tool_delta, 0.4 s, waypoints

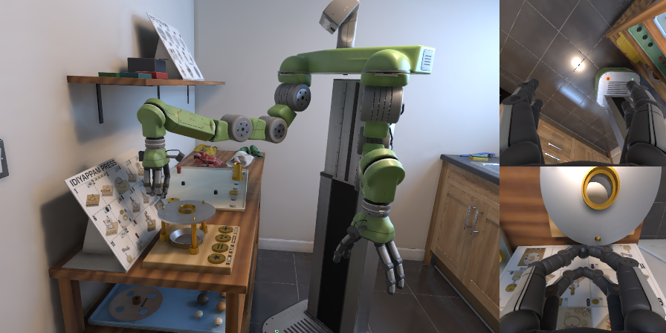R -284 352 938, 1 100 1, -7 1 -100, 10, tips 19 -11 145, 18 14 146, -18 4 145, -18 -4 145. L 298 425 653, 0 100 0, -58 0 81, 126, tips 18 74 147, 18 -74 147, -18 -74 147, -18 74 147. Base. Camera 1378, 1 26 97, 100 -4 0

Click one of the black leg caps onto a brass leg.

R499530503499499500490t500537474i501448455m500454453r500546454 L500500500500500500500 B500500500
